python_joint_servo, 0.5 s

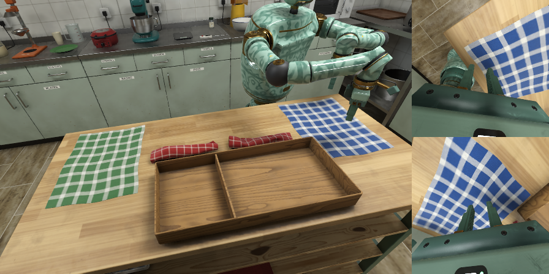R joints 99 35 -78 84 130 -124 68, 584 -201 112, -1 1 -100, 40 -92 -1, 29. L joints 95 17 -79 118 132 -126 -13, 388 20 94, 0 -1 -100, 39 -92 1, 28. Torso joints 227. Base. Camera 837 -1034 606, -65 43 -63, 59 81 -6
right.servo_j([1.736, 0.605, -1.353, 1.460, 2.264, -2.164, 1.192])
right.gripper.move(0.029)
left.servo_j([1.656, 0.294, -1.371, 2.053, 2.299, -2.205, -0.224])
left.gripper.move(0.028)
torso.move(0.227)
base.move(0.000, 0.000, 0.000)

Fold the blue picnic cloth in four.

right.servo_j([1.735, 0.557, -1.384, 1.278, 2.196, -2.091, 1.336])
left.servo_j([1.581, 0.175, -1.358, 2.027, 2.290, -2.287, -0.417])
